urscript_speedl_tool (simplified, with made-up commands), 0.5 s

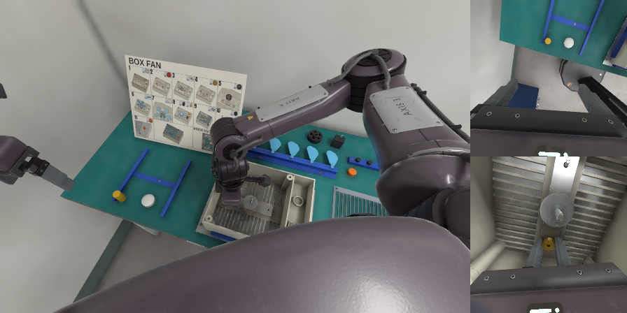R -8 610 229, 0 100 0, -1 0 -100, 21. L -380 352 166, 0 100 1, 99 0 -11, 110. Base. Camera 651, 0 85 53, 100 0 0

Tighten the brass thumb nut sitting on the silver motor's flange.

right: speedl(in_tool([0.000, 0.000, 0.000, 0.00, 0.00, 1.10]), a=5)
right: rq_move(254)
left: speedl(in_tool([0.000, 0.000, 0.000, 0.00, 0.00, 0.00]), a=5)
left: rq_move(0)
set_base([0.000, 0.000, 0.000])
